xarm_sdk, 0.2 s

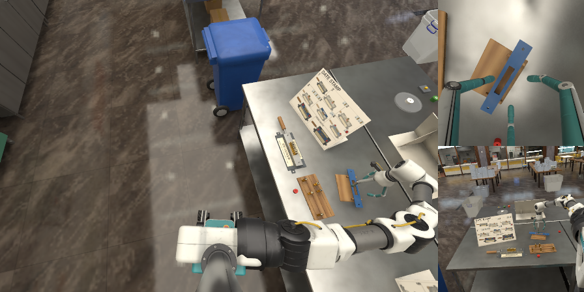R 324 -804 908, 0 0 -100, -1 -100 0, 86, tips 0 -50 200, 43 24 199, -43 24 199. Base. Camera 34 -12 1997, 42 3 -91, 4 -100 -1
arm.set_servo_cartesian([323.9, -803.5, 907.5, -179.9, 0.0, -0.5])
arm.set_gripper_position(416)
arm.move_thumb(0.0, -49.6, 199.7)
arm.move_index(42.7, 24.2, 199.2)
arm.move_middle(-42.6, 24.4, 199.4)
base.move(0.0, 0.0, 0.0)

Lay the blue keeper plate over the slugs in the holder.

arm.set_servo_cartesian([323.1, -802.7, 884.5, -180.4, 0.0, -1.0])
arm.set_gripper_position(418)
arm.move_thumb(0.0, -49.8, 199.8)
arm.move_index(42.2, 24.7, 199.2)
arm.move_middle(-41.9, 24.7, 199.4)
base.move(0.2, -0.1, 0.0)
